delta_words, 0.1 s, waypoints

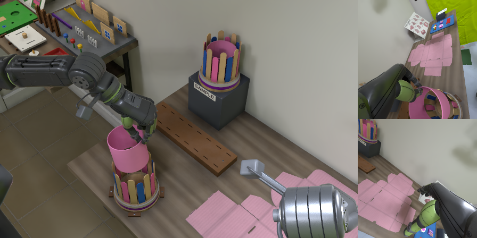R 218 616 321, 0 100 0, 71 0 70, 96, tips 15 -12 123, 21 106 124, 4 106 125, -13 107 122, -28 104 102. L -91 755 633, 4 100 -2, -99 4 14, 0, tips 15 -39 124, 17 -50 125, 6 -45 63, -11 -42 56, -22 -42 51. Base. Camera 1015, 0 73 68, 100 0 0

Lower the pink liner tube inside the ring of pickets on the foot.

R right 0 tipaway 0 L up 1t501491497i501508497m500500500r500500500l501501501 B500500500
